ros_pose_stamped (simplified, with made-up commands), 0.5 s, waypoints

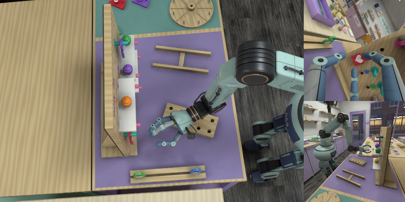R 614 31 158, 90 42 -16, 44 -75 50, 50, tips 0 -33 147, 28 17 147, -28 17 146. Base. Camera 573 342 1368, 3 -35 -94, -100 6 -6
pose: {position: {x: 0.6139, y: 0.0313, z: 0.1582}, orientation: {x: 0.673, y: 0.353, z: 0.649, w: 0.031}}
gripper: {position: 0.0498}
thumb: {thumb_x: 0.0000, thumb_y: -0.0327, thumb_z: 0.1467}
index: {index_x: 0.0285, index_y: 0.0168, index_z: 0.1467}
middle: {middle_x: -0.0284, middle_y: 0.0166, middle_z: 0.1463}
base: {forward: 0.0000, left: 0.0000, turn_left: 0.000}

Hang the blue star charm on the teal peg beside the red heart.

pose: {position: {x: 0.5365, y: 0.0490, z: 0.1202}, orientation: {x: 0.555, y: 0.490, z: 0.650, w: -0.170}}
gripper: {position: 0.0494}
index: {index_x: 0.0285, index_y: 0.0169, index_z: 0.1466}
middle: {middle_x: -0.0284, middle_y: 0.0165, middle_z: 0.1463}
